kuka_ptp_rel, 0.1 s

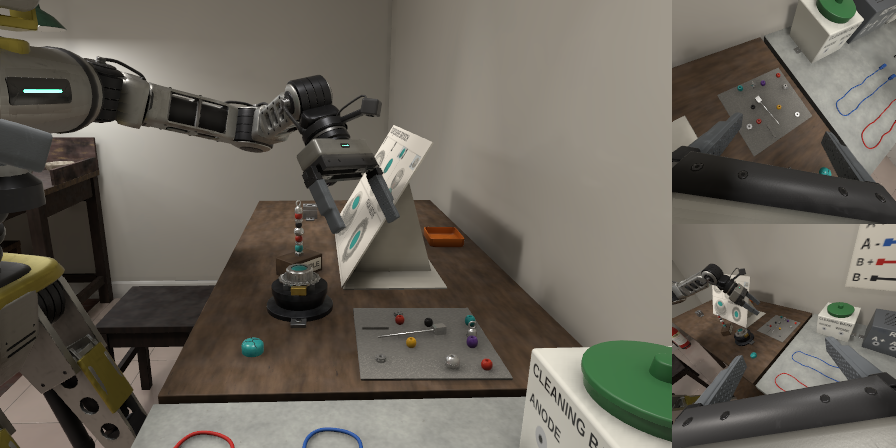R joints -11 47 61 129 -69 88 -28, 321 -337 313, 66 65 -38, 73 -68 9, 110. L joints 71 36 -67 103 -115 68 25, 530 56 172, 44 -43 -79, -63 -77 7, 110. Torso joints 391. Base. Camera 544 -606 346, -8 96 -27, 100 8 0

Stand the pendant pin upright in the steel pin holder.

R: PTP_REL {A1 -0.02, A2 -0.04, A3 -0.01, A4 0.06, A5 -0.03, A6 -0.01, A7 0.00}
L: PTP_REL {A1 0.66, A2 -0.05, A3 -2.54, A4 0.26, A5 -3.04, A6 -1.77, A7 3.23}
